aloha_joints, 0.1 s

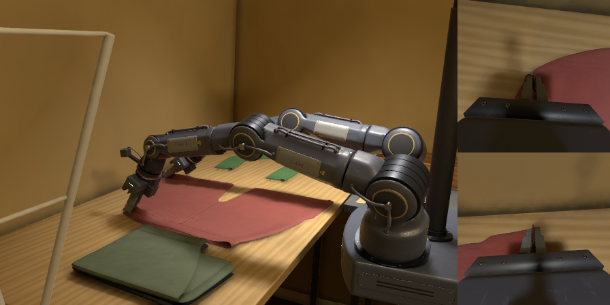R joints 8 82 1 23 -24 23 3, 864 -281 18, 77 -4 -64, -6 -100 0, 5. L joints -11 82 -5 25 -21 49 11, 790 73 18, 47 -4 -88, -10 -100 0, 6. Torso joints 452. Base. Camera 50 1183 507, 35 -91 -23, -93 -37 3
[-0.191, 1.435, -0.087, 0.437, -0.361, 0.854, 0.196, 0.05, 0.141, 1.433, 0.020, 0.395, -0.421, 0.402, 0.052, 0.05, 0.452, 0.000, 0.000, 0.000]

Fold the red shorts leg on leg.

[-0.193, 1.444, -0.090, 0.437, -0.362, 0.849, 0.202, 0.00, 0.135, 1.449, 0.017, 0.372, -0.422, 0.424, 0.053, 0.00, 0.451, 0.000, 0.000, 0.000]
